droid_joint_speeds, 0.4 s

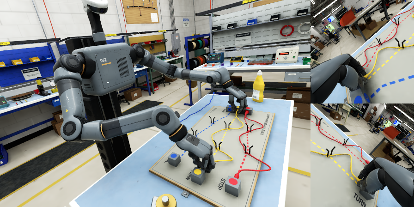R joints 26 28 -33 92 21 -64 34, 647 -150 42, 0 5 -100, 99 13 1, 3, tips 19 40 123, 25 60 125, 6 59 125, -14 43 56. L joints 25 50 -27 84 52 -51 9, 660 338 42, 1 -6 -100, -98 22 -2, 3, tips 19 -39 123, 25 -60 124, 6 -59 124, -14 -42 57. Torso joints 619. Base. Camera 829 -554 454, -61 72 -35, 79 59 -16

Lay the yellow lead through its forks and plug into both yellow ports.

[0.04, -0.06, -0.04, -0.03, -0.05, -0.03, 0.04, 1.00, 0.000, 0.000, 0.000, 0.000, 0.000, 0.000, 0.000, 0.000, 0.000, 0.000, 0.000, 0.000, 0.02, -0.04, -0.03, 0.05, -0.10, -0.04, 0.11, 1.00, 0.000, 0.000, 0.000, 0.000, 0.000, 0.000, 0.000, 0.000, 0.000, 0.000, 0.000, 0.000, 0.000, 0.000, 0.000, 0.000]
